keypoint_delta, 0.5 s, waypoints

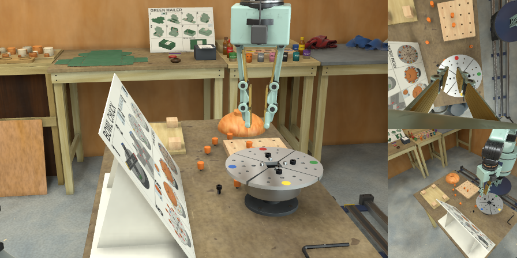R 140 315 966, 1 100 1, 98 -1 -19, 27. Base. Camera 507, 0 34 94, 100 1 0

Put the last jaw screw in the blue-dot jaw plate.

R435512498501500470494500527 B500500500
